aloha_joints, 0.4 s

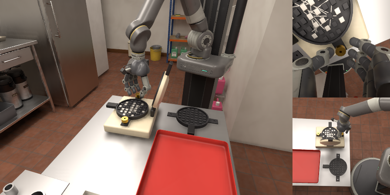R joints 34 24 27 115 -33 53 88, 529 -108 92, -1 -5 -100, -14 -99 5, 33, tips 0 -29 176, 30 27 178, 0 27 178, -30 27 178. Torso joints 673. Base. Camera 1097 368 497, -69 -51 -51, -60 80 0
[0.594, 0.411, 0.464, 2.000, -0.568, 0.927, 1.530, 0.22, 0.000, -0.029, 0.176, 0.030, 0.027, 0.178, 0.000, 0.027, 0.178, -0.030, 0.027, 0.178, 0.673, 0.000, 0.000, 0.000]

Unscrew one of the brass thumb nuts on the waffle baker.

[0.496, 0.421, 0.353, 1.979, -0.508, 0.933, 1.946, 0.15, 0.000, -0.024, 0.176, 0.030, 0.022, 0.178, 0.000, 0.022, 0.178, -0.030, 0.023, 0.178, 0.673, 0.000, 0.000, 0.000]
